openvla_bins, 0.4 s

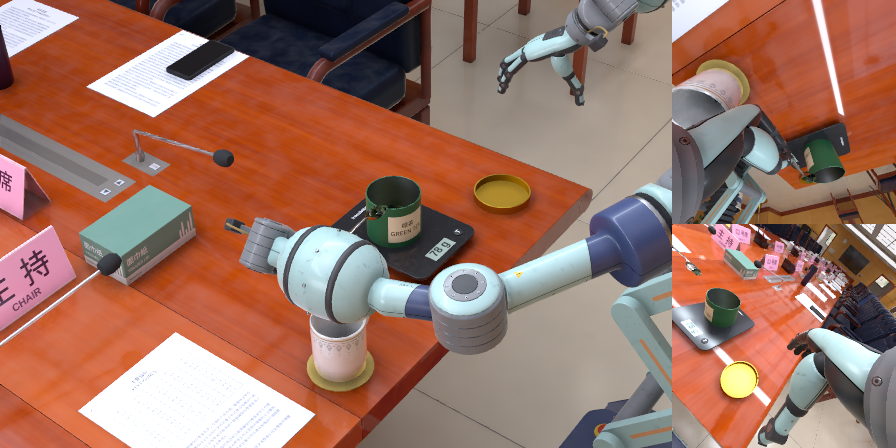R 358 -225 1957, 6 78 63, -91 -21 35, 96, tips 15 -21 117, 21 115 119, 4 116 120, -13 115 117. L 1 34 1771, 54 -44 72, -11 -88 -46, 0, tips 16 -41 123, 17 -52 125, 7 -45 63, -10 -44 56. Camera 2041, -5 -78 -63

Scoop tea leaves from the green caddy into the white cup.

128 128 128 128 128 128 255 128 128 128 128 128 128 128 128 128 128 128 128 116 168 79 127 115 118 1 128 128 128 128 128 128 128 128 128 128 128 128
